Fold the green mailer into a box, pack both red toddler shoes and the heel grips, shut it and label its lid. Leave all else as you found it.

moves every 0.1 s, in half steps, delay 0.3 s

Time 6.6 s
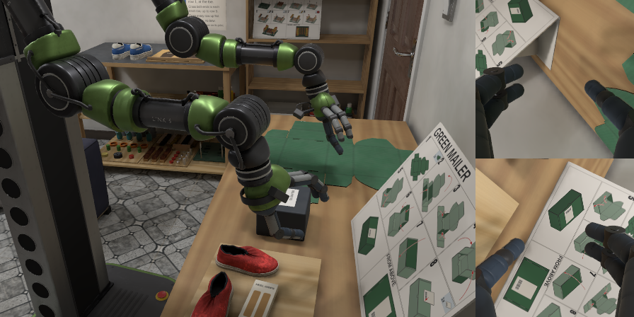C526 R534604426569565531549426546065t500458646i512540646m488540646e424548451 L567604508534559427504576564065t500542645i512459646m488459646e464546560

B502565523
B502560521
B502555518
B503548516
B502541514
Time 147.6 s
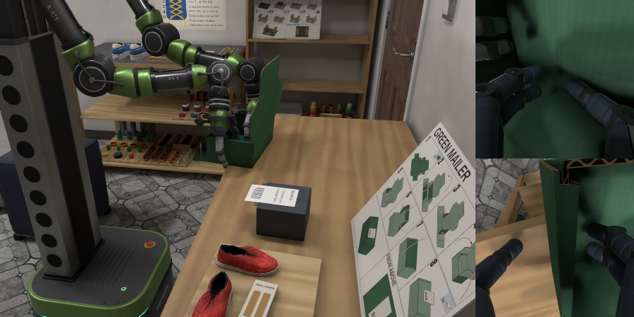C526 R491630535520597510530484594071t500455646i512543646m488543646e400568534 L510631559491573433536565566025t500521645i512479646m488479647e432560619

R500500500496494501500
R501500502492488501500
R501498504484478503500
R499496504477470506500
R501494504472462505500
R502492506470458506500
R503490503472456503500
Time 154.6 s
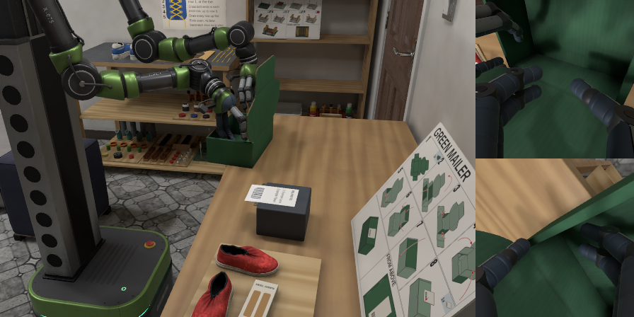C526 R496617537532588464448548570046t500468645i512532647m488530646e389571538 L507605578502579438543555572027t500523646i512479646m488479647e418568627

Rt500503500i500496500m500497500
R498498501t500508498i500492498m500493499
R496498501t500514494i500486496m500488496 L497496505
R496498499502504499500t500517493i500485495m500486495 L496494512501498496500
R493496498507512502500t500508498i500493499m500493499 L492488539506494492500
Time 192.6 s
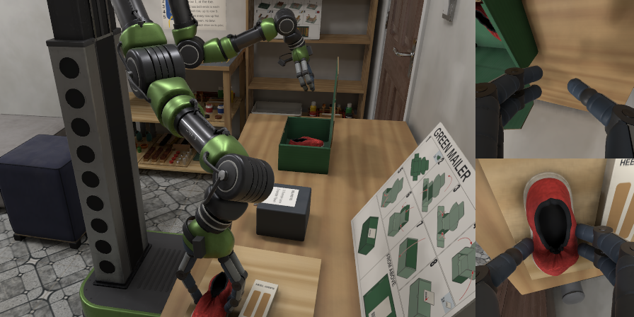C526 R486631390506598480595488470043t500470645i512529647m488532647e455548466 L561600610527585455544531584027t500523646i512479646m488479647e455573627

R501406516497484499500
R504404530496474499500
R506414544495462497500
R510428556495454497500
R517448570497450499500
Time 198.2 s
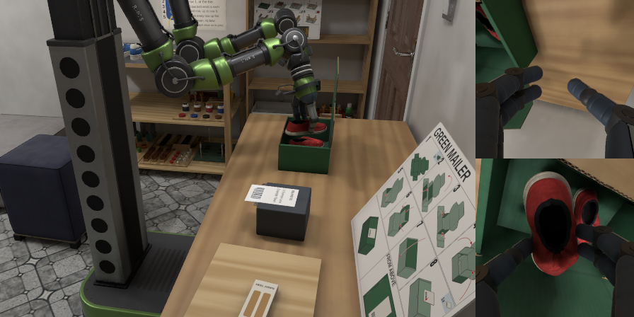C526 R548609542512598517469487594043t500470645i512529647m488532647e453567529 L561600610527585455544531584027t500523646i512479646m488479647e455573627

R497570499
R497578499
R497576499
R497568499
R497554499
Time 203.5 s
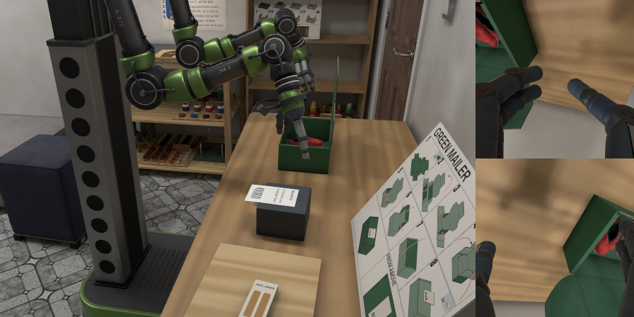C526 R532605497513598516474488596126t500425645i512574646m488574646e438572517 L561600610527585455544531584027t500523646i512479646m488479647e455573627

R463504356493526504500
R463504356493526504500
R463504356493528504500
R461504355493528504500
R461504355494528502500
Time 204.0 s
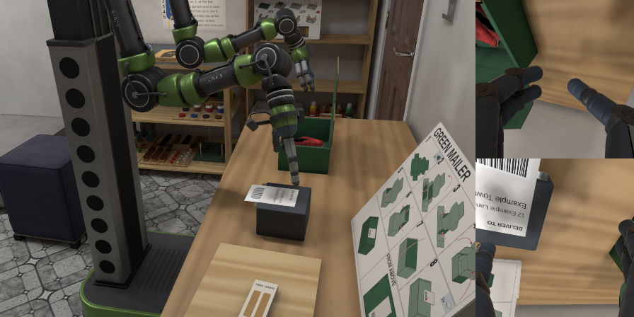C526 R526606469513599510490491599126t500425645i512574646m488574646e439571511 L561600610527585455544531584027t500523646i512479646m488479647e456573627

R461504355495526504500
R461504357495526504500
R463504356493526504500
R461504357493528504500
R463502356492528503500
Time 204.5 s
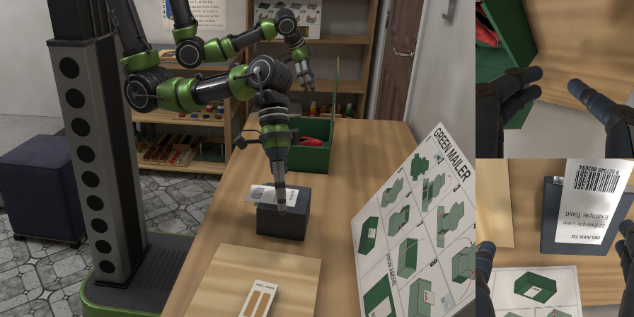C526 R519608442512599506508493599126t500425645i512574646m488574646e444569502 L561600610527585455544531584027t500523646i512479646m488479647e455573627

R463504356492526503500
R463508363492524503500
R466518370495522504500
R469534388495516504500
R476548409
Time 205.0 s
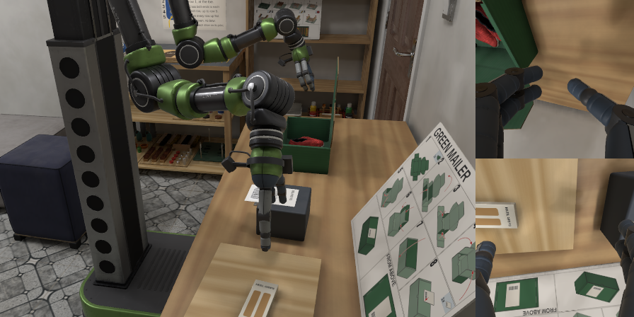C526 R512609414510599500525497597126t500425645i512574646m488574646e450563489 L561600610527585455544531584027t500523646i512479646m488479647e455573627

R483550434498506501500
R488544456
R492528475
R494514489
hold
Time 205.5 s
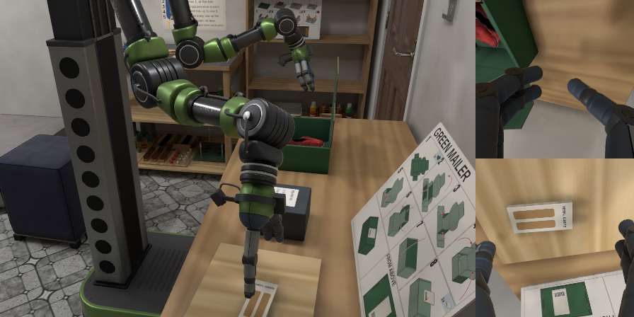C526 R507616394508600498534499594126t500425645i512574646m488574646e454557478 L561600610527585455544531584027t500523646i512479646m488479647e455573627

hold
hold
hold
hold
R499496504
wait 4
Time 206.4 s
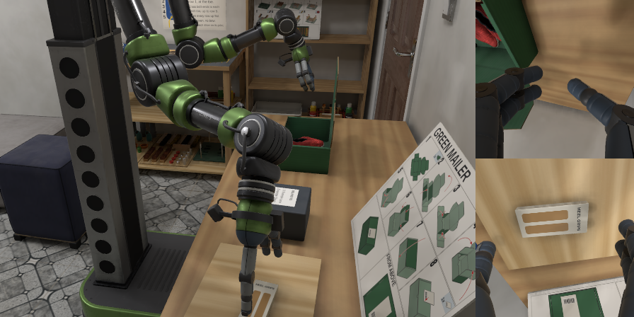C526 R507619392508600497534500594126t500425645i512574646m488574646e454556477 L561600610527585455544531584027t500523646i512479646m488479647e455573627

R499508503t500506500i500495500m500494500
R497520503
R497538503t500505500i500495500m500495500
R497552503t500505500i500495500m500495500
R497558503498502501500t500505500i500495500m500495500
R496554501t500505500i500495500m500495500
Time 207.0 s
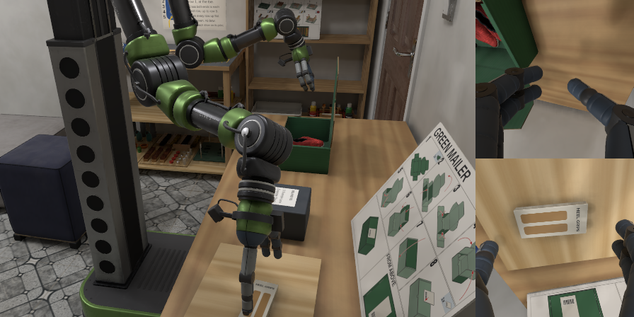C526 R507622392508600497534500594120t500431645i512569647m488568647e454556477 L561600610527585455544531584027t500523646i512479646m488479647e455573627

R497542503t500505500i500496500m500496500
R497528503t500505500i500496500m500496500
R497516503499500498500t500505500i500496500m500496500
Rt500505500i500496500m500495500
R498500501t500505500i500496500m500495500
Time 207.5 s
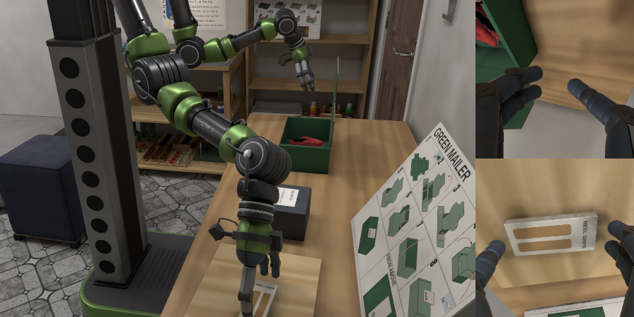C526 R507631392508600497535500594107t500438646i512562647m488562647e455555476 L561600610527585455544531584027t500523646i512479646m488479647e455573627

Rt500505500i500496500m500495500
Rt500499500i500496500m500501500
Rt500501500i500499500m500499500
Rt500506501i500497501m500496501
Rt500512501i500494501m500492501
Rt500514501i500491501m500490501
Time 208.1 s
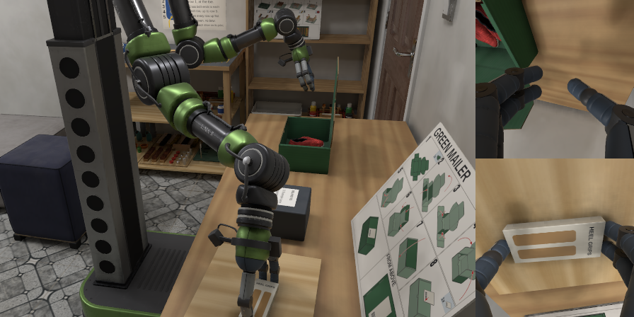C526 R506633392509600497535500594098t500442645i512557647m488558647e455555476 L561600610527585455544531584027t500523646i512479646m488479647e455573627

Rm500490501
Ri500490501m500489501
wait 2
R499488503
R499474503
R498446507
R500420513
R504398530
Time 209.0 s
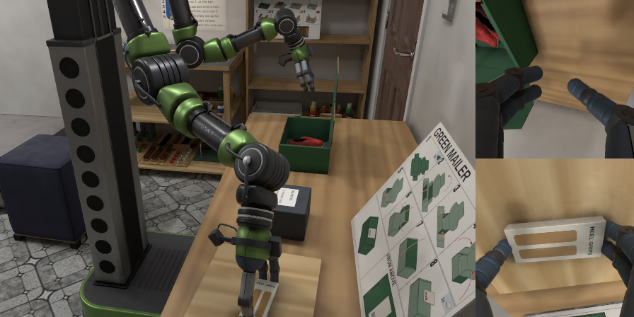C526 R507631392509600497535500594094t500445646i512557647m488557647e455555476 L561600610527585455544531584027t500523646i512479646m488479647e455573627

R508390550500498500500
R516404581500496500500
R522426606501492502500
R527454628501488502500
R532472641501486502500
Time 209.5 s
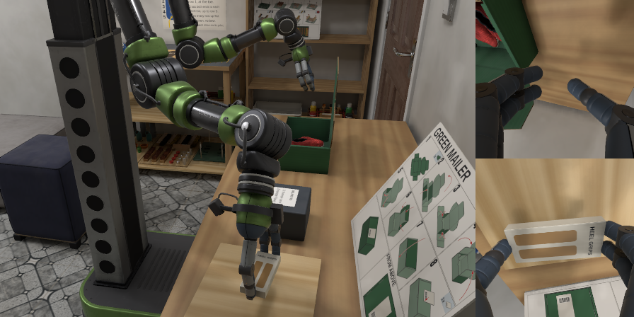C526 R508615398509600496534501594094t500445646i512557647m488557647e452560482 L561600610527585455544531584027t500523646i512479646m488479647e455573627

R534486647502484499500
R535490651502484499500
R533494651502482499500
R533494651502482499500
R533494651502482499500
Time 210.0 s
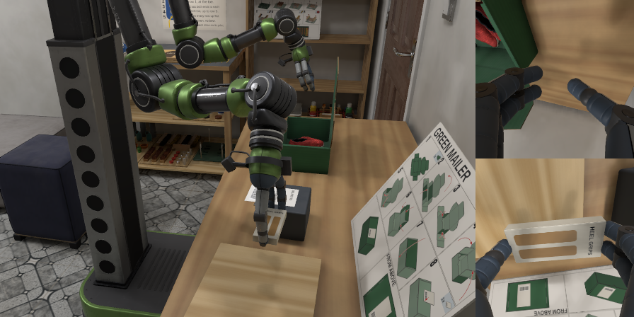C526 R515608426509600497525501597094t500445646i512557647m488557647e448566497 L561600610527585455544531584027t500523646i512479646m488479647e455573627

R534494649500484500500
R534494649500484500500
R534494649501484502500
R534494649503482501500
R534492649502482499500
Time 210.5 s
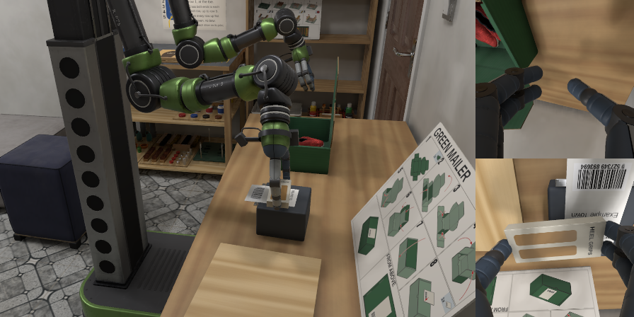C526 R521607451509600497515501599094t500445646i512557647m488557647e443570508 L561600610527585455544531584027t500523646i512479646m488479647e455573627

R532494649502482499500
R532494649502484499500
R534494649502484499500
R534494649502484499500
R536494648502486499500
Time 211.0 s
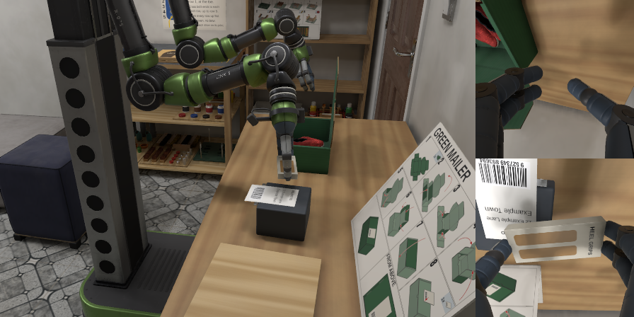C526 R528606480509600498504501600094t500445646i512557647m488557647e441571516 L561600610527585455544531584027t500523646i512479646m488479647e456573627

R538496647502488499500
R542498646
R542500646
R544500648
R544502646
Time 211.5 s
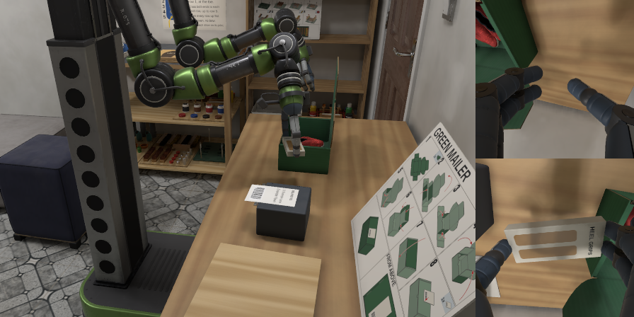C526 R535606508509600499496501600094t500445646i512557647m488557647e445570521 L561600610527585455544531584027t500523646i512479646m488479647e456573627

R546502645
R545502643
R542506634
R539510620
R530514591
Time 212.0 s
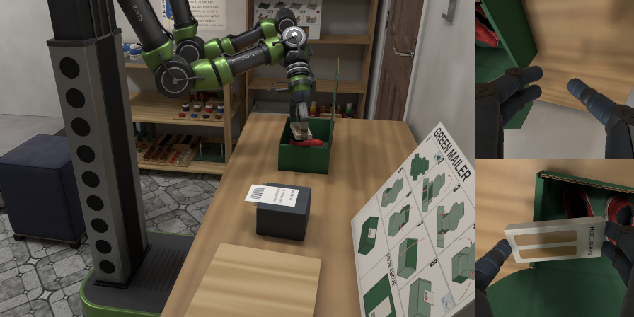C526 R544607535509600499495501600094t500445646i512557647m488557647e456566530 L561600610527585455544531584027t500523646i512479646m488479647e455573627

R521516565
R510512537
hold
hold
hold
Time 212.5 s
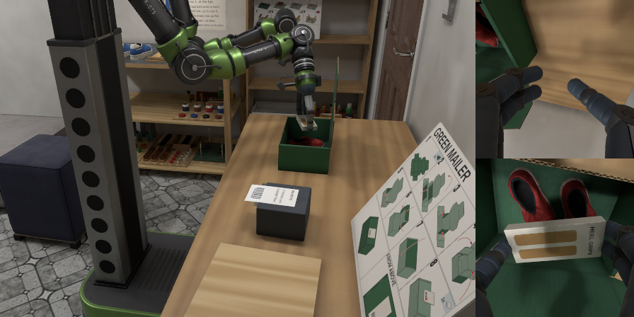C526 R550609553509600500495501600094t500445646i512557647m488557647e464561538 L561600611527585455544531584027t500523646i512479646m488479647e455573627

hold
hold
hold
R499498496
R499500496
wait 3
R497508499
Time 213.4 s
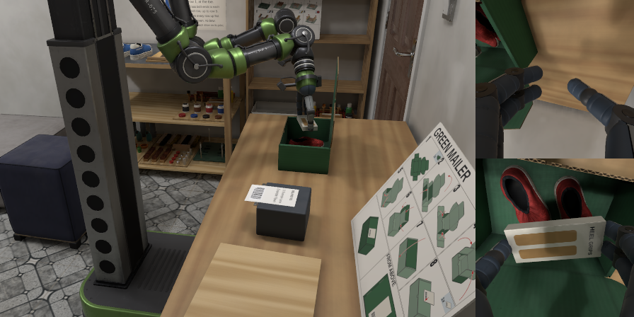C526 R550610553509600500495500600094t500445646i512557647m488557647e464561538 L561600610527585455544531584027t500523646i512479646m488479647e455573627

R497518497
R497536497
R497552497
R497558499
R497558499
R497548499
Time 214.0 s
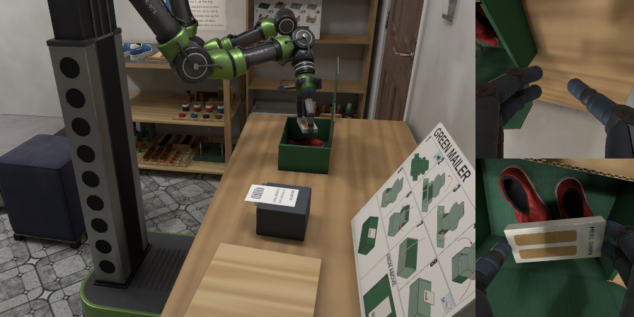C526 R550613553509600500495500600094t500445646i512557647m488557647e464561538 L561600610527585455544531584027t500523646i512479646m488479647e455573627

R497538499
R497526499
R497516499
hold
hold
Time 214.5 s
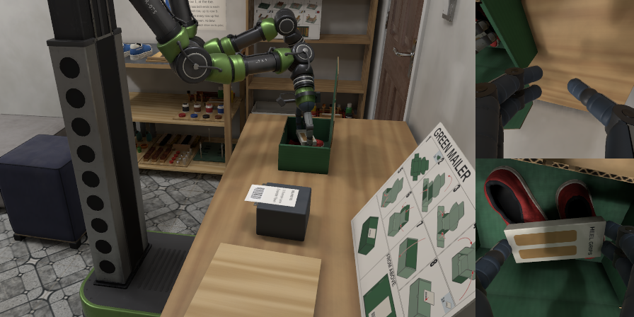C526 R550623553509600500495500600094t500445646i512557647m488557647e464561538 L561600610527585455544531584027t500523646i512479646m488479647e455573627

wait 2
Rt500505500i500495500m500495500
Rt500501500i500500501m500500501
Rt500499500i500502500m500502500
Rt500498500i500503500m500503500
Rt500496500i500503500m500503500
Rt500493500i500505500m500505500
Ri500503500m500503500
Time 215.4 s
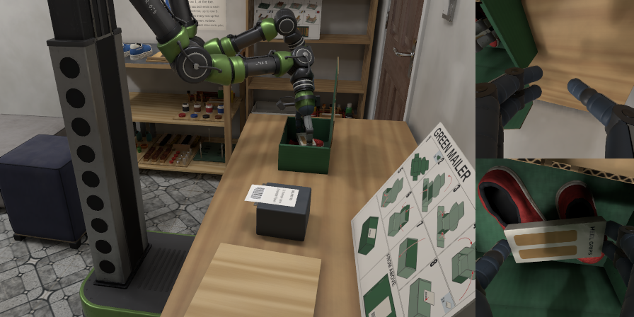C526 R550625553509600500495500600098t500444646i512559647m488559647e464561538 L561600610527585455544531584027t500523646i512479646m488479647e455573627

Ri500501500m500501500
hold
hold
R497488499
R497468499
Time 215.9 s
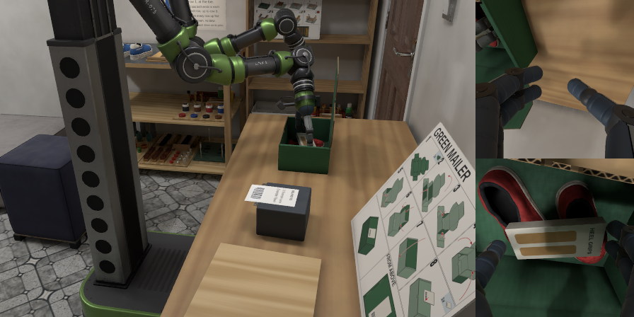C526 R550625553509600500495500600109t500437646i512563647m488563647e464561538 L561600610527585455544531584027t500523646i512479646m488479647e455573627

R497446499
R498432501
R498438501
R498458501
hold
hold
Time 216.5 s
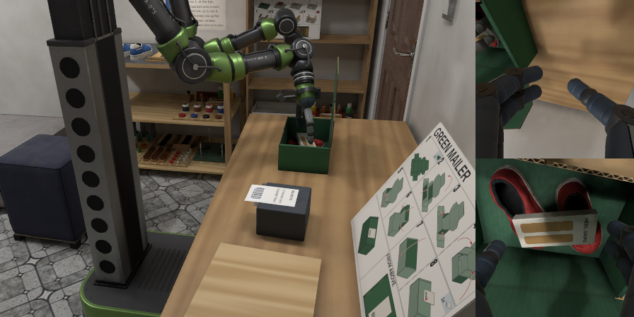C526 R550616553509600500495500600109t500437646i512563647m488563647e464561538 L561600610527585455544531584027t500523646i512479646m488479647e455573627

hold
hold
R491482497498500494500t500504500i500497500m500497500 Lt500504500i500496500m500496500
R484466495498500488500t500512500i500489500m500489500 Lt500512500i500487500m500487500
R475450494500506481500m500489500 Lt500520500i500479500m500479500
R470446491505514475500t500511500i500489500m500489500 Lt500519500i500481500m500481500
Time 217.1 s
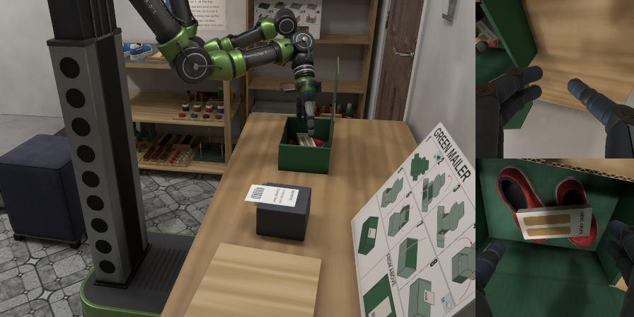C526 R550614553509600500495500600108t500437646i512562647m488563647e464561538 L561600610527585455544531584027t500523646i512479646m488479647e455573627

R469456489510524472500t500511500i500489500m500489500 L496496495497498503500i500487500
R471470489514530472500t500512500i500489500m500489500 L497494492490494509500
R475484487518536473500t500511500i500489500m500489500 L499488485482488516500
R477490489521538474500t500512500i500489500m500488500 L499486479476482523500
R477494489521540474500t500512500i500488500m500488500 L499482473471478528500
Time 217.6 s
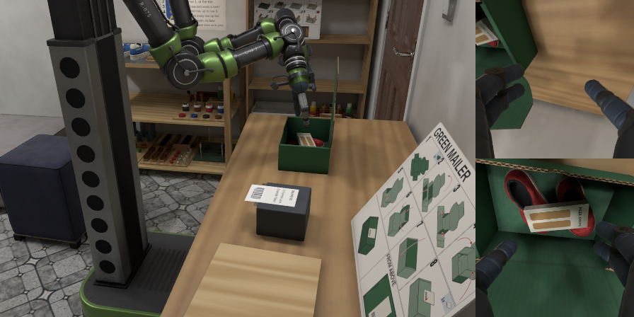C526 R546605552523597501502499600077t500453646i512547647m488547647e454566535 L560600610526585454543532584069t500544646i512457647m488457647e456572627

R477496489523540475500t500512500i500488500m500488500 L499480471468476532500
R477494489523540474500t500512500i500487500m500488500 L499480471466476532500
R477494489523538474500t500506500i500489500m500489500 L497480472466476532500
R475496489523538474500t500505500i500494500m500494500 L497480472465476535500
R477496489523538475500t500503499i500498499m500498499 L497480472465476535500
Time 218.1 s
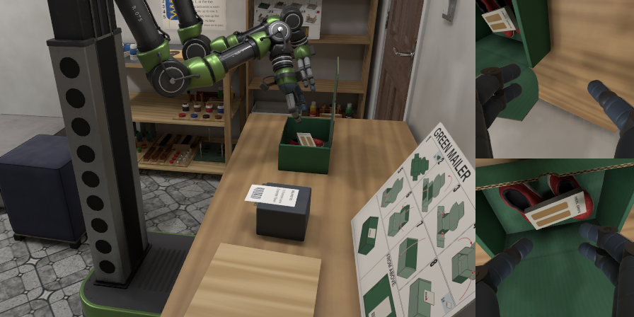C526 R543604550540591506525483595043t500471646i512531647m488530647e446569531 L561597606520580443526551582072t500545646i512456647m488456647e464571628

R477496489523540475500t500507498i500496498m500496498 L497480472465476535500
R477496489523540475500t500501500i500498500m500499500 L499480471466476532500
R478498490523540482500 L498480469466476530500
R479498492525538487500m500500501 L497482472463476527500
R479502492530536494500 L497482472461476523500
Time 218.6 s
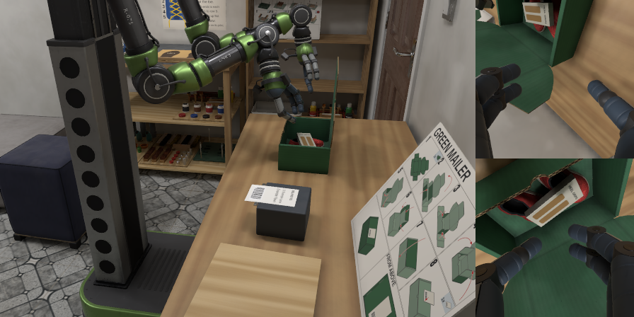C526 R539603548556582506544464582025t500480645i512521646m488521646e437572527 L560594600514569429500572570072t500545646i512456647m488456647e471568629

R479504492532534502500 L495484472459474522500
R477506493535534505500 L496482470459474522500
R479506492537532505500 L494482470458474525500
R479506492539532504500 L494482470459474528500
R478508490540532506500 L494482470461474530500
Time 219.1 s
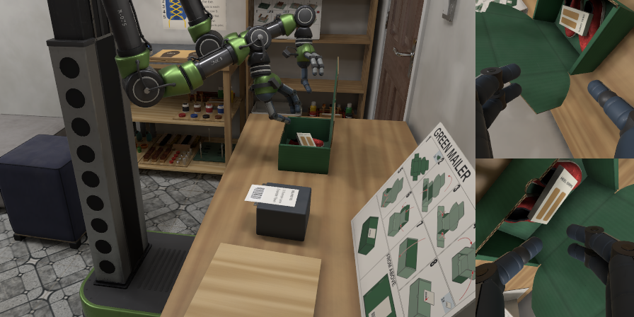C526 R535603547563578506561446559026t500478646i512521647m488521647e432573525 L560590594517550415475585545072t500545646i512456647m488456647e471568630

R477508493540534508500 L496482470462474531500
R477508493540534508500 L496482470463476533500
R479508492541534510500 L498480469463478535500
R479506492539534510500 L501480472466480537500
R479506492540534512500 L520482479471484533500
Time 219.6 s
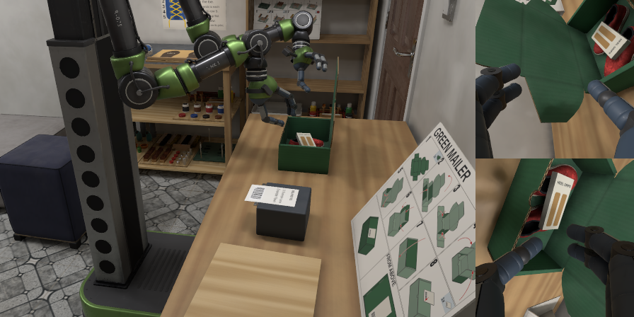C526 R532605546562578512572438532026t500478646i512521647m488521647e429573523 L560587588524533409455587520072t500545646i512456647m488456647e470569631

R479506492539534515500 L546482487479488526500
R479508492539534517500 L573484486488496521500
R479508492539534517500 L585486478497502516500
R479508494538534519500 L570490458501506510500
R480508498536532520500 L543494439
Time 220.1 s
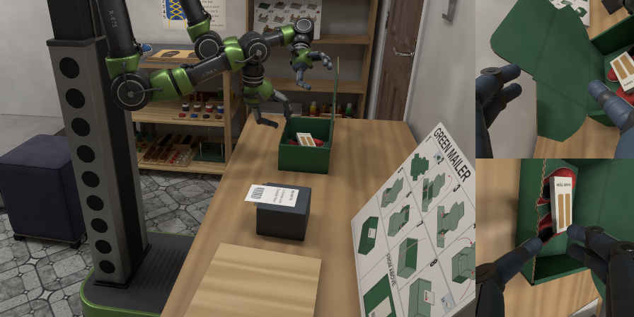C526 R528606545560578518580440498026t500478646i512521647m488521647e426574521 L564583584529520406436577497072t500545646i512456647m488456647e475567631

R491512518530526522500 L513496424503504503500
R504516537523518520500 L495496420
R521526556514510516500 L487496428
R531536561508504512500 L488498445
R533548550503500508500 L491500467
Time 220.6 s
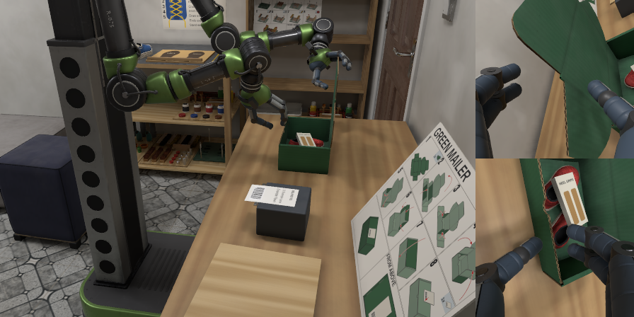C526 R525608545554581525583454469026t500478646i512521647m488521647e426574520 L574582575525522406431573499072t500545646i512456647m488456647e486561628

R529554530 L494500483
R523550511
R513540502
R508524499
hold
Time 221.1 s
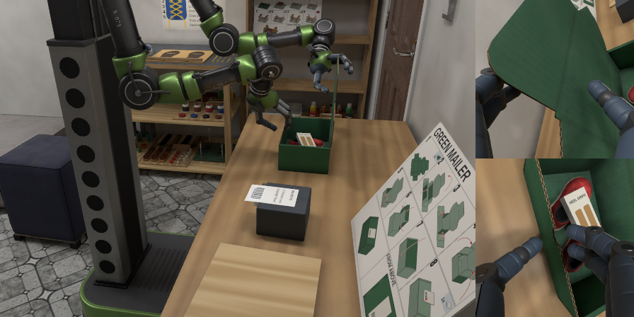C526 R530616554549583527585462465026t500478646i512521647m488521647e433573522 L573582566525522406431573499072t500545646i512456647m488456647e485562625

hold
hold
R497500499
hold
Rt500504500i500495500m500496500 Lt500496500i500504500m500504500
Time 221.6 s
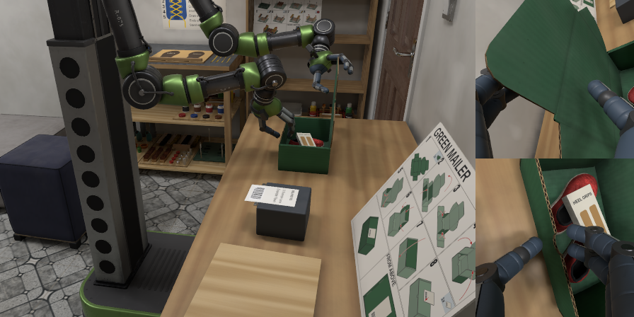C526 R532621554549583527585461465026t500478646i512521647m488521647e434573522 L573582566525522406431573499072t500545646i512456647m488456647e485562625

Rt500505500i500494500m500495500 Lt500488500i500512500m500512500
Rt500505500i500494500m500495500 Lm500512500
Rt500505500i500494500m500495500 Lt500498500i500502500m500502500
Rt500505500i500494500m500495500 Lt500489498i500509499m500509499
Rt500505500i500494500m500495500 Lt500496499i500502499m500502499
Rt500505500i500494500m500495500 Lt500487497i500510498m500510498
Rt500505500i500494500m500495500 Lt500502501i500500501m500500501
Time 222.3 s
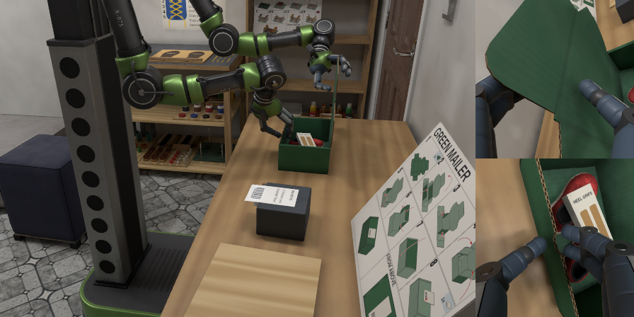C526 R532621554549583527585461465012t500485646i512513647m488514647e434573522 L573582566525522406431573499052t500535646i512465647m488466647e485562625

Rt500505500i500494500m500495500 Lt500503501i500499501m500499501
Rt500501500i500498500m500494500
Rt500505498i500495498m500497499
Rt500514493i500488494m500491495
Rt500522487i500481490m500485491
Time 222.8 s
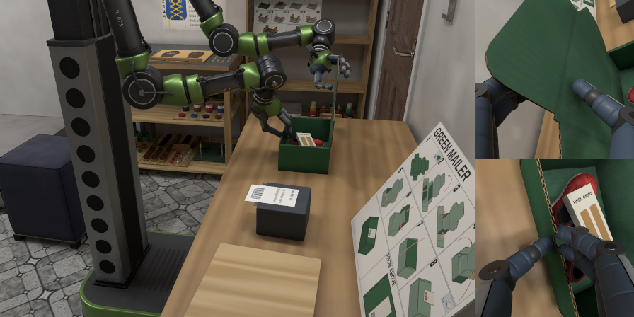C526 R532621554549583527585461465001t500490646i512508648m488509647e434573522 L573582566525522406431573499044t500531645i512470647m488470647e485562625

Rt500524486i500480489m500483491
R498498501t500522487i500480489
Rt500521488
Rt500521489i500479489
Rm500483491
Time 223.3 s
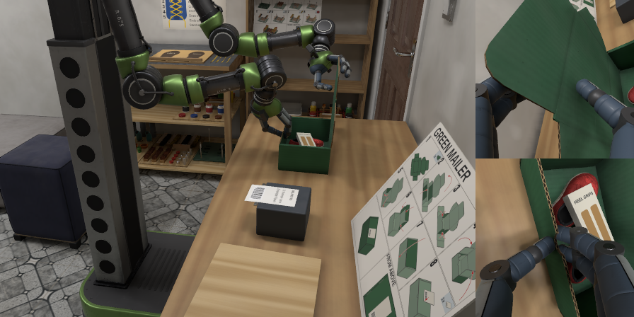C526 R532621554549583527585462465000t500492644i512506647m488507646e434573522 L573582566525522406431573499045t500532645i512469647m488469647e485562625

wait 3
R500502500 L498498501500504494500
R500508500 L497496503501508489500
R500512500 L498494507504516480500
R500514500 L497492509505524471500
R502518499 L499492511507528464500
R502522499 L499492511508530460500
R502522499 L497494511507528458500
R502520499501502502500 L495496510506526454500
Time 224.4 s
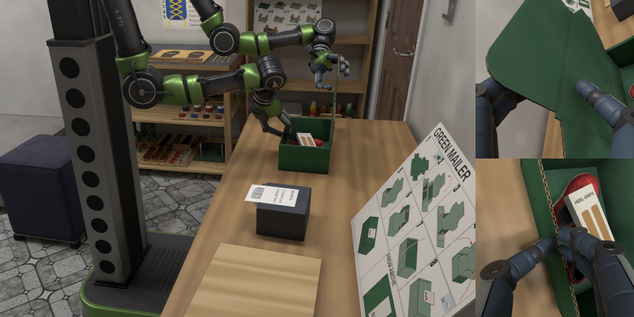C526 R532621554549583527585461465000t500493644i512507647m488507646e434573522 L572581567519521404440579506045t500532645i512469647m488469647e487561625

L492496509503522451500
L490498508500518449500
L489498506498514448500
L489498506496512449500
L489498506495508447500
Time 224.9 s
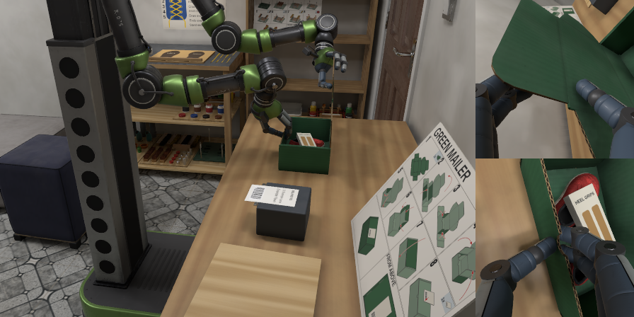C526 R532622554549583528585461464000t500495643i512508647m488508646e435573522 L571580569508521403467593517046t500533646i512469647m488469647e487561626

R499518498 L487500506495506447500t500499500
L487500506496502444500
L487502506496500442500t500498500
L487502506494498443500
L487502506493496441500
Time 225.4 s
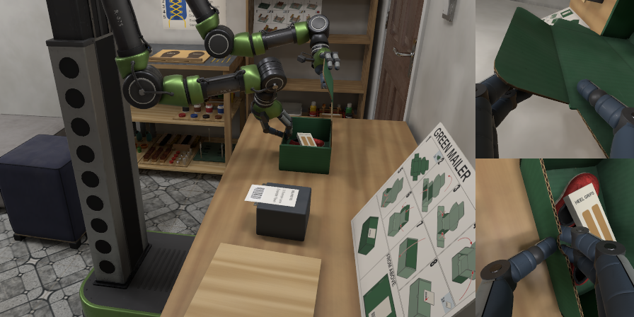C526 R533622554549582528585461464000t500495643i512508647m488508646e435573522 L569580569507516402500599516047t500533646i512469647m488469647e479565627

L487506506493494441500
L487512506491492442500t500498499i500501499
L489522506492488444500
L489530506493488446500
L492538507500488448500
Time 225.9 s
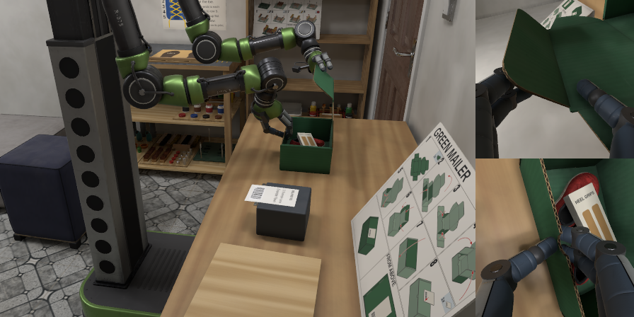C526 R533622555549582528585461464000t500495642i512508647m488509646e435573522 L566581570512509401534593513046t500532646i512468647m488469647e467570627

L492544507508492453500t500503501i500503499
L496548506515494463500t500505501
L499548504518496477500t500507501i500505499
L503548501513498500500t500508502i500506499
L506546500506498519500t500509502
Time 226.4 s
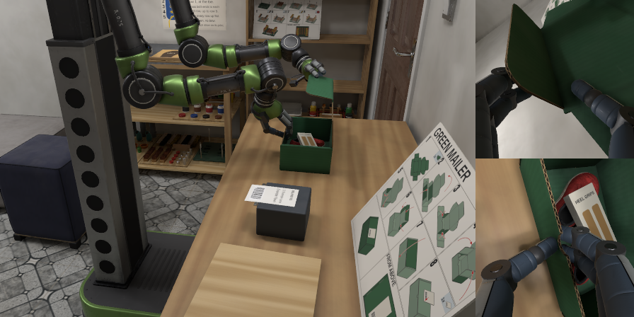C526 R533622555550582528585461464000t500496642i512508647m488509646e435573522 L565586571520502402562577514041t500526644i512466647m488469647e456572628

L506540498501498527500t500509502i500507499
L507530496499498528500i500508499
L503522497498498520500
L501512497i500508499
L500504500500500500500t500503500i500508499
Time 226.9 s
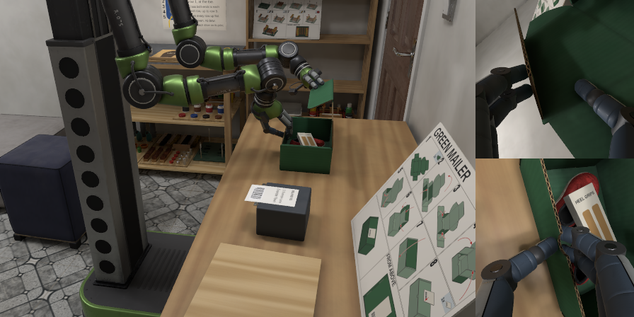C526 R533622555550582528585461464000t500496642i512508647m488509646e435573522 L565594572521508403559578520048t500533646i512466647m488468647e457572628

L497494503501500491500t500497499i500504499m500503499
L494484506504502480500t500491498i500505499m500506499
L491474511505502471500t500486496i500508498m500509498
L492468520505502469500t500499500i500501500m500501500
L495468529505502471500t500505501m500498500
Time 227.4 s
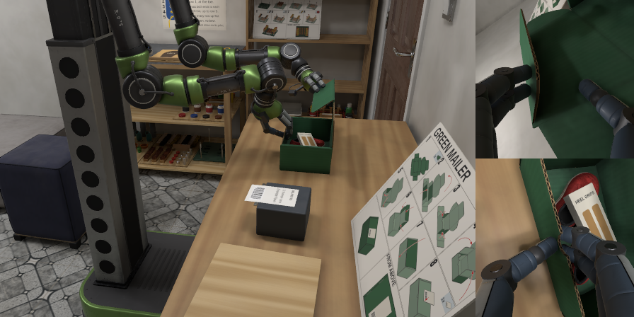C526 R533622555549582528585461464000t500496642i512508647m488509646e435573522 L565595572521509403557580520049t500534646i512468647m488468647e457572628

L500474532503502478500t500507502m500496501
L500484525
hold
Li500503500m500499500
L500500500i500504500
